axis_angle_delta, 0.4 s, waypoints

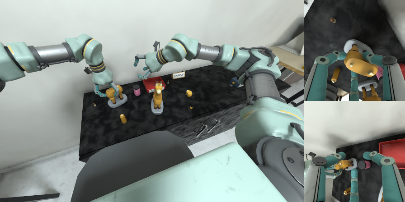R 572 -125 181, 58 51 -64, -38 -52 -76, 51, tips 0 -34 146, 29 17 146, -29 17 147. L 546 60 95, 1 -2 -100, 98 -22 2, 46, tips 0 32 146, 26 -15 145, -27 -15 146. Base. Camera 97 -26 506, 60 -21 -78, -33 -95 0

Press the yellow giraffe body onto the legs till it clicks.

right position: 0.0 0.0 0.0; rotation: -0.08 1.00 0.04 0.1; gripper: 5.2; thumb: 0.0 0.0 0.0; index: 0.0 0.0 0.0; middle: -0.1 0.0 0.0
left position: 0.0 0.0 -0.9; rotation: 0.53 0.85 -0.06 0.4; gripper: 3.1; thumb: 0.0 -1.9 -0.8; index: -2.2 1.3 -1.1; middle: 2.5 1.4 -1.2
base: 0.0 0.0 0.0
